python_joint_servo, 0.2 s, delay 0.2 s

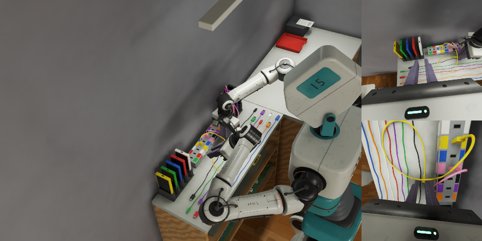R joints 95 17 -108 76 -82 75 -23, 526 -83 13, 0 0 -100, 98 -18 0, 21. L joints 102 50 -74 137 -107 99 83, 442 173 244, 64 0 -76, -1 -100 -1, 20. Torso joints 352. Base. Camera -139 1036 1544, 44 -53 -72, -83 -55 -11
right.servo_j([1.652, 0.305, -1.878, 1.328, -1.422, 1.318, -0.401])
right.gripper.move(0.021)
left.servo_j([1.780, 0.868, -1.291, 2.385, -1.861, 1.724, 1.443])
left.gripper.move(0.020)
torso.move(0.352)
base.move(0.000, 0.000, 0.000)

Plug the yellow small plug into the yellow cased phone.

right.servo_j([1.653, 0.302, -1.875, 1.317, -1.419, 1.322, -0.410])
